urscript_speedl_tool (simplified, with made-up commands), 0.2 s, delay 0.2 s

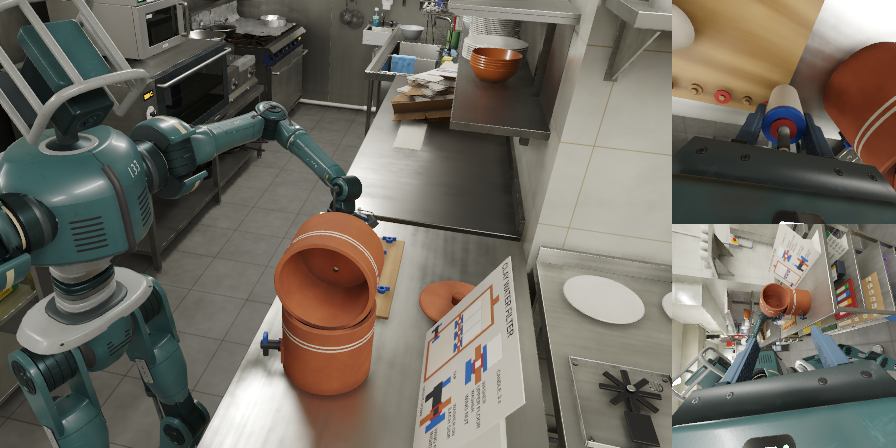R -492 487 391, 75 31 59, 0 89 -46, 72. L 19 798 1137, -15 97 -18, -8 -19 -98, 49. Base. Camera 919, 2 51 86, 100 -4 0

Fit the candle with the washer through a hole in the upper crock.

right: speedl(in_tool([0.017, 0.015, 0.268, 0.36, -0.45, -0.98]), a=5)
right: rq_move(88)
left: speedl(in_tool([-0.180, 0.092, 0.062, -0.57, -0.69, -1.52]), a=5)
left: rq_move(163)
set_base([0.000, 0.000, 0.00])
